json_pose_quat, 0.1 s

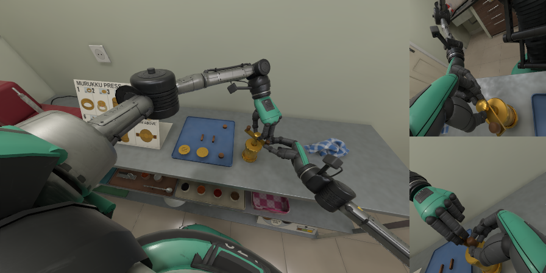R 476 -59 148, 24 92 -30, 97 -25 0, 11, tips 16 33 125, 24 58 125, 6 59 125, -10 43 55, -22 42 51. L 502 -14 163, 1 -2 -100, 69 72 -1, 18, tips 14 -30 124, 23 -64 125, 6 -62 125, -10 -43 56, -22 -42 51. Base. Head 23 46. Camera 102 30 559, 59 27 -76, 39 -92 -3
{"right": {"position": [0.476, -0.059, 0.148], "rotation": [0.360, -0.637, -0.494, -0.469], "gripper": 0.011, "thumb": [0.016, 0.033, 0.125], "index": [0.024, 0.058, 0.125], "middle": [0.006, 0.059, 0.125], "ring": [-0.010, 0.043, 0.055], "little": [-0.022, 0.042, 0.051]}, "left": {"position": [0.502, -0.014, 0.163], "rotation": [0.006, 0.372, 0.928, -0.009], "gripper": 0.018, "thumb": [0.014, -0.030, 0.124], "index": [0.023, -0.064, 0.125], "middle": [0.006, -0.062, 0.125], "ring": [-0.010, -0.043, 0.056], "little": [-0.022, -0.042, 0.051]}, "base": [0.000, 0.000, 0.000], "head": [0.401, 0.800]}

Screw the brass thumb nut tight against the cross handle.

{"right": {"position": [0.476, -0.058, 0.149], "gripper": 0.000, "thumb": [0.017, 0.048, 0.120], "index": [0.022, 0.051, 0.123], "middle": [0.005, 0.052, 0.122], "ring": [-0.011, 0.044, 0.055], "little": [-0.022, 0.042, 0.050]}, "left": {"position": [0.502, -0.012, 0.162], "rotation": [0.005, 0.380, 0.925, -0.005], "gripper": 0.003, "thumb": [0.016, -0.051, 0.117], "index": [0.021, -0.051, 0.121], "middle": [0.005, -0.053, 0.121], "little": [-0.021, -0.041, 0.052]}}
